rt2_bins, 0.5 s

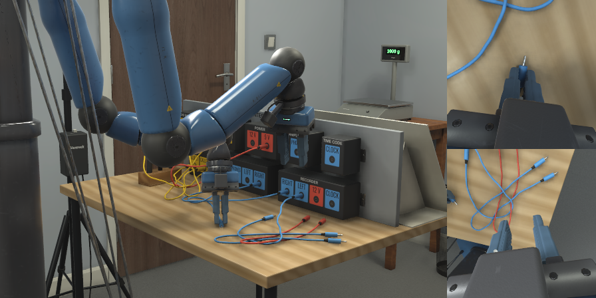R 465 -218 212, 22 13 -97, 47 -88 -1, 34. L 422 15 16, -17 -29 -94, -86 51 0, 10. Base. Camera -463 -1266 500, 56 81 -19, 82 -57 0

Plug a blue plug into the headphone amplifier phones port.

0 128 128 128 128 128 128 164 132 131 174 127 129 156 254 128 128 128
